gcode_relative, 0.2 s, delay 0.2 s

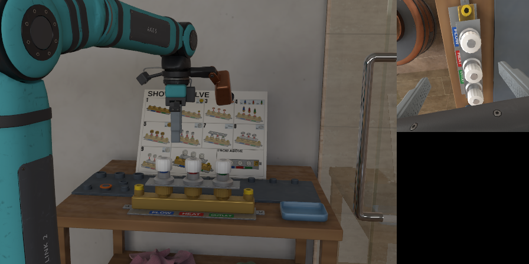R 518 -249 206, -1 0 -100, 99 -13 -1, 110. Camera -603 -155 421, 97 -13 -19, -13 -99 1

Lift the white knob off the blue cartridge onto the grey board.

G91 G1 X2.6 Y2.9 Z-0.7
